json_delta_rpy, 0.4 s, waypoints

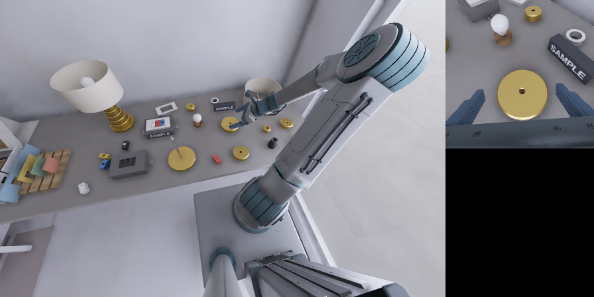R 502 -43 76, 37 63 -68, 86 -51 0, 110. Base. Head -12 59. Camera -11 136 657, 51 -11 -85, -21 -98 0

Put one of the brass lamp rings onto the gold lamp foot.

{"arm": {"position": {"x": 15.6, "y": 20.2, "z": -56.4}}, "head": {"pan": -0.1, "tilt": -0.2}}
